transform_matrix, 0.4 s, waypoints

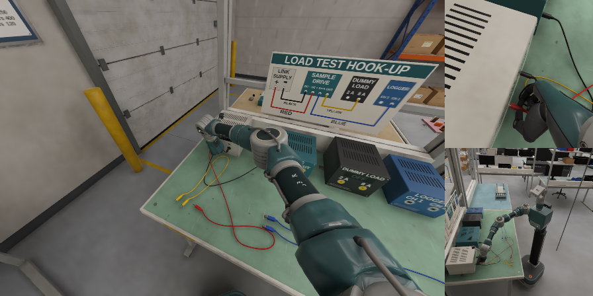R 748 -147 43, 63 16 -76, -55 -60 -58, 0, tips 16 37 106, 19 57 108, 7 45 62, -10 43 56, -22 42 51. Base. Head -16 42. Camera 133 -24 605, 71 -20 -67, -27 -96 0
matrix: 0.547 -0.554 0.628 0.748 -0.787 -0.595 0.160 -0.147 0.285 -0.581 -0.762 0.043; gripper: 0.000; thumb: 0.016 0.037 0.106; index: 0.019 0.057 0.108; middle: 0.007 0.045 0.062; ring: -0.010 0.043 0.056; little: -0.022 0.042 0.051
base: 0.000 0.000 0.000
head: -0.277 0.734

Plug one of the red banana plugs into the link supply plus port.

matrix: 0.544 -0.553 0.632 0.759 -0.788 -0.596 0.156 -0.159 0.290 -0.582 -0.759 0.045; thumb: 0.020 0.056 0.093; index: 0.023 0.037 0.094; ring: -0.010 0.044 0.055
